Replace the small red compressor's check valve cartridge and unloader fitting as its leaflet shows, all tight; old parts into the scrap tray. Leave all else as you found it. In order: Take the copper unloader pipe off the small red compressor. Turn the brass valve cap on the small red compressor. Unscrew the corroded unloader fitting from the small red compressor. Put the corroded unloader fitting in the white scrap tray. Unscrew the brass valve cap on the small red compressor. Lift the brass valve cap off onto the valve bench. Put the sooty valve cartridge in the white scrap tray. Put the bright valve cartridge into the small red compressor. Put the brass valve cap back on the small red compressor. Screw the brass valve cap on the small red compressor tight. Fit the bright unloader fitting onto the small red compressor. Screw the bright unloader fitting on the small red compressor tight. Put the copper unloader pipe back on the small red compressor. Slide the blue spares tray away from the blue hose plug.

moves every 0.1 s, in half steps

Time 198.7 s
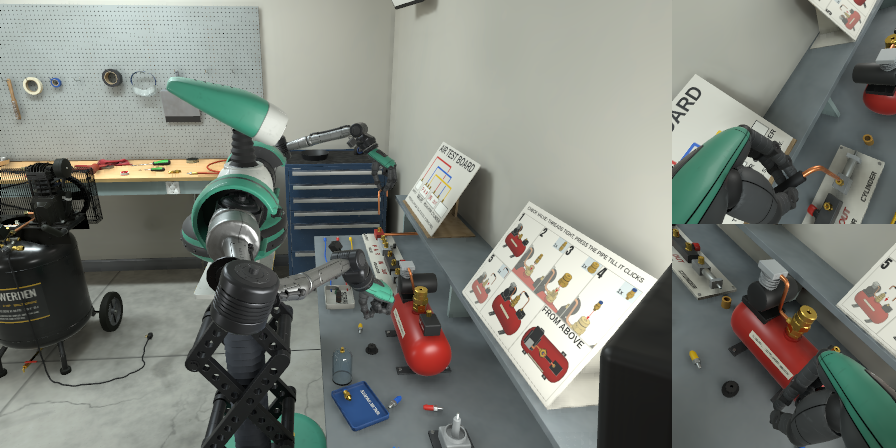C521 R527651486489599512590504543000t515538624i517551626m506543575r490540566l479539560e468587396 L543608616500600500410500544008t515465623i524442625m506442625r490457556l478458551e444581650

Rt500505500
Rt500504498i501495498m500500499l500500499
R499498498500500500500t501504498i501494498m500500498r500500498l500500498
R498496495499500503500t500501499i500498499
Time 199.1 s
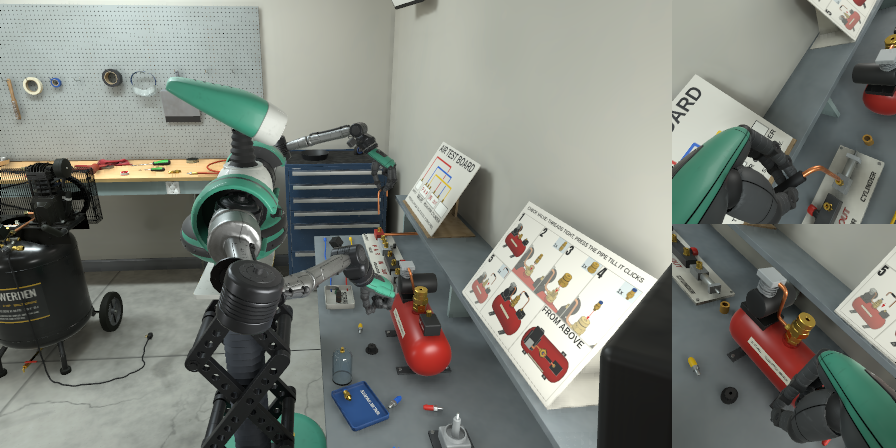C521 R527651486490599512590504543000t515539624i517551625m506543574r490540566l478539559e468587396 L543608616500600500410500544008t515465623i524442625m506442625r490457556l478458551e444581650

R494492487499500507500t500494500i499508501m500501500r500500499l501500500
R488496475500500509500t500488500i498515500m500500501r500500501
R482504460501498508500t500488500i498515500r500500502l500500501
R475520445502498505500l500500501
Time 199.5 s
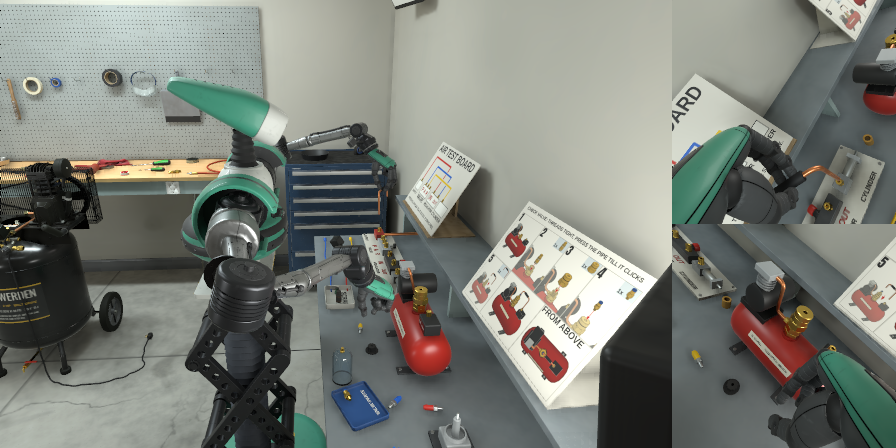C521 R525651481485598512590509543009t515530624i515563625m506544574r490540565l479539559e464586395 L543608616500600500410500544008t515465623i524442625m506442625r490457556l478458551e444581650

R470534434502498505500
R467552432504498494500
R464566431504496480500i500501500
R464574435502496481500
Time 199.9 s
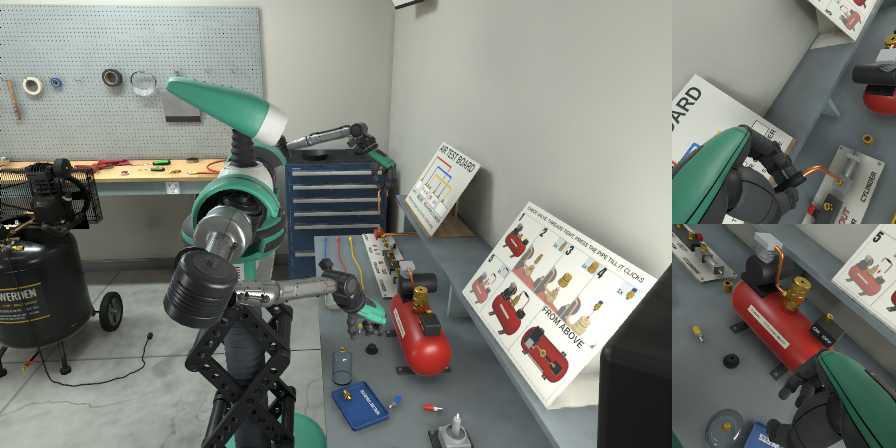C521 R519660468489598514589504545014t515526624i515567625m506543574r490540566l479539560e448581393 L543608616500600500410500544008t515465623i524442625m506442625r490457556l478458551e444581650

R466578441502496490500
R474580452502496499500
R482578460501496502500
R488566473
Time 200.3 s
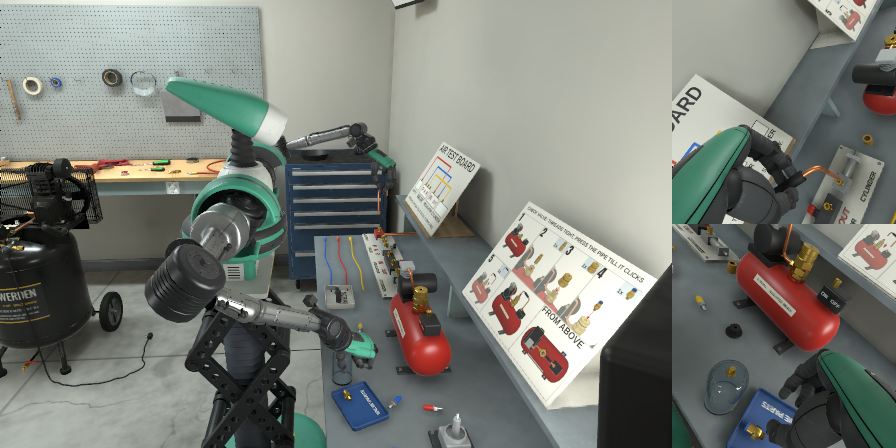C521 R513676457492599515588500548014t515526624i515567625m506543574r490540566l479539560e445580393 L543608616500600500410500544008t515465623i524442625m506442625r490457556l478458551e444581650

R491552480500498500500
R495534489
R498520495
R500510500
